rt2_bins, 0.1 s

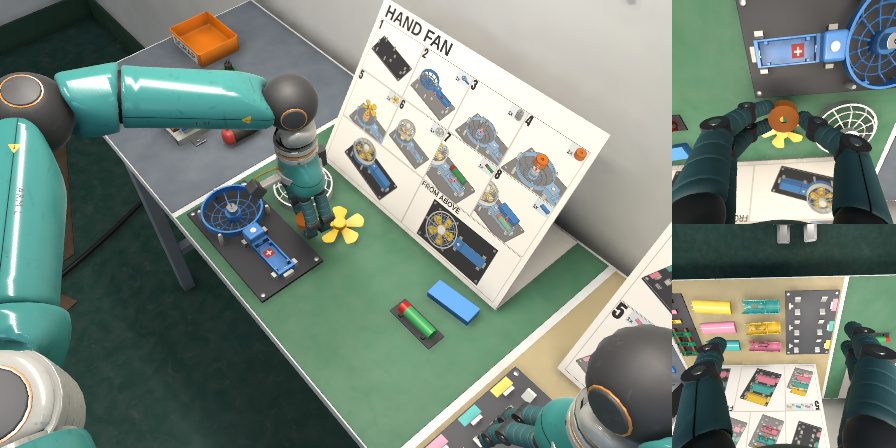R 423 -118 214, 0 0 -100, 0 100 0, 126, tips 0 -75 146, 12 74 147, -12 74 147. L 516 387 68, 0 0 -100, 16 99 0, 24, tips 0 22 145, 12 -19 147, -12 -19 146. Base. Camera 190 -123 814, 37 49 -79, 76 -65 -5

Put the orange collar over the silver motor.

0 128 128 128 128 128 128 0 128 128 128 128 128 128 128 128 128 121 143 130 128 128 151 236 128 128 128 128 128 128 128 128 128 128 128 128
